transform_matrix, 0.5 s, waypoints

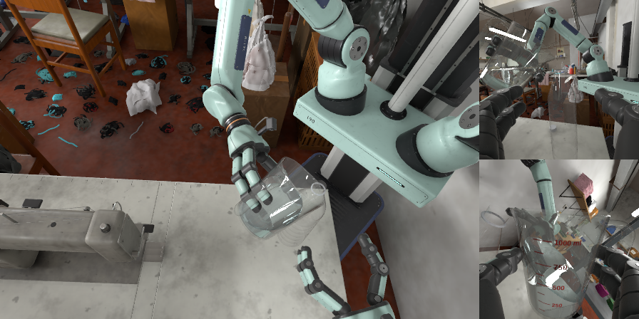R 594 -19 330, 32 94 -11, 73 -17 67, 109, tips 0 -70 177, 15 62 178, -15 61 178. L 559 138 267, -49 -87 5, -87 49 0, 116, tips 0 70 177, 15 -68 178, -15 -68 178. Camera 850 96 850, -42 -37 -83, -72 69 6
right matrix: -0.609 0.727 0.318 0.594 0.292 -0.167 0.942 -0.019 0.737 0.667 -0.111 0.330; gripper: 0.109; thumb: 0.000 -0.070 0.177; index: 0.015 0.062 0.178; middle: -0.015 0.061 0.178
left matrix: 0.025 -0.869 -0.494 0.559 0.045 0.495 -0.868 0.138 0.999 -0.001 0.051 0.267; gripper: 0.116; thumb: 0.000 0.070 0.177; index: 0.015 -0.068 0.178; middle: -0.015 -0.068 0.178

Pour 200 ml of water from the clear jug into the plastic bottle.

right matrix: -0.621 0.716 0.320 0.593 0.300 -0.160 0.940 -0.019 0.724 0.680 -0.115 0.332; gripper: 0.094; thumb: 0.000 -0.042 0.176; index: 0.015 0.043 0.177; middle: -0.015 0.042 0.177
left matrix: 0.030 -0.874 -0.485 0.559 0.036 0.486 -0.873 0.138 0.999 0.009 0.046 0.267; index: 0.015 -0.069 0.178; middle: -0.015 -0.069 0.178
